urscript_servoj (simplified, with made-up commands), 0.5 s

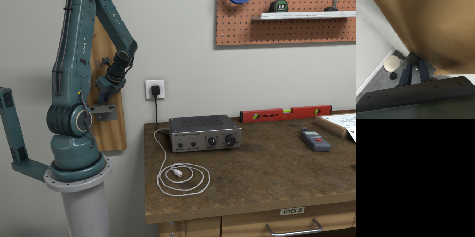R joints -7 17 129 -41 18 -58, 332 221 1006, 7 64 -77, 99 -11 0, 19. Camera -396 -538 1271, 82 46 -34, 48 -88 -3
servoj([-0.1299, 0.2896, 2.2545, -0.7149, 0.3100, -1.0070])
rq_move(211)

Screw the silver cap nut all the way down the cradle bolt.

servoj([-0.1896, 0.2167, 2.3545, -0.5898, 0.1356, -0.8174])
rq_move(240)
